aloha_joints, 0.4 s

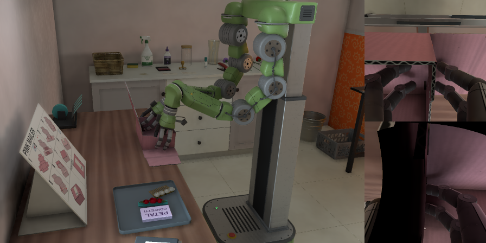R joints -23 -25 52 77 -1 -72 -47, 580 -72 836, 73 -3 -68, -2 100 -7, 3, tips 19 -13 143, 18 6 140, -18 4 143, -18 -14 144. L joints -10 -11 44 82 39 -123 -38, 528 129 823, 28 0 -96, 0 100 0, 39, tips 19 25 146, 18 -30 145, -18 -23 146, -18 22 146. Torso joints 669. Base. Camera 783 1514 1475, -23 -90 -36, -97 24 2
[-0.181, -0.192, 0.769, 1.430, 0.687, -2.138, -0.666, 0.31, 0.019, 0.025, 0.146, 0.018, -0.030, 0.145, -0.018, -0.023, 0.146, -0.018, 0.022, 0.146, -0.402, -0.442, 0.914, 1.341, -0.020, -1.262, -0.822, 0.02, 0.019, -0.013, 0.143, 0.018, 0.006, 0.140, -0.018, 0.004, 0.143, -0.018, -0.014, 0.144, 0.669, 0.000, 0.000, 0.000]

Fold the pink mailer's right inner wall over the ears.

[-0.167, -0.156, 0.912, 1.320, 0.848, -2.369, -0.523, 0.01, 0.019, 0.008, 0.141, 0.018, -0.005, 0.139, -0.018, -0.001, 0.139, -0.018, 0.001, 0.138, -0.400, -0.443, 0.914, 1.342, -0.017, -1.260, -0.825, 0.00, 0.019, 0.007, 0.133, 0.018, -0.019, 0.124, -0.018, -0.029, 0.120, -0.018, 0.020, 0.124, 0.669, 0.000, 0.000, 0.000]
